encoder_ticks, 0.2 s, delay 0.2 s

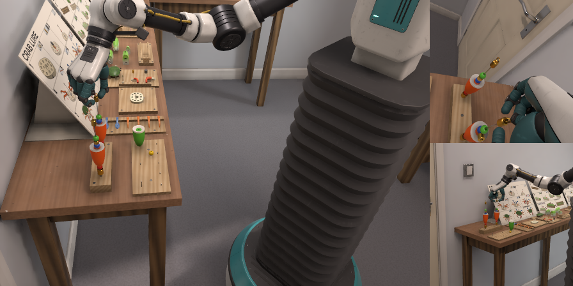R joints 37 35 70 51 -79 -34, 567 -455 183, 1 0 -100, 92 40 1, 10, tips 17 29 107, 18 65 108, 6 43 74, -10 40 66, -22 39 59. Torso joints 449. Base. Camera 949 247 691, -61 -49 -62, -69 72 10
2464,2451,2847,2624,1154,1658,10,17,29,107,18,65,108,6,43,74,-10,40,66,-22,39,59,449,0,0,2048

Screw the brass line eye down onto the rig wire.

2468,2450,2839,2623,1156,1654,6,17,34,107,18,60,109,7,44,74,-10,40,66,-21,39,59,449,0,0,2048
